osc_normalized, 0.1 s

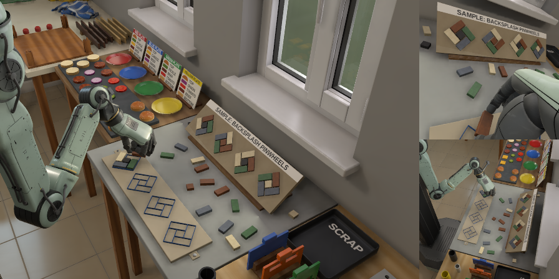R 451 173 60, 3 20 -98, 77 -62 -10, 26, tips 19 25 148, 20 87 150, 8 53 81, -13 50 72. Base. Camera 51 -879 930, 44 67 -60, 84 -53 1

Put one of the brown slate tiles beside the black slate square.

[-0.022, 0.047, -0.029, 0.010, 0.004, -0.048, 0.81, 0.000, 0.000, 0.000, 0.000, 0.000, 0.000, 0.000, 0.000, 0.000, 0.000, 0.000, 0.000, 0.000, 0.000, 0.000]
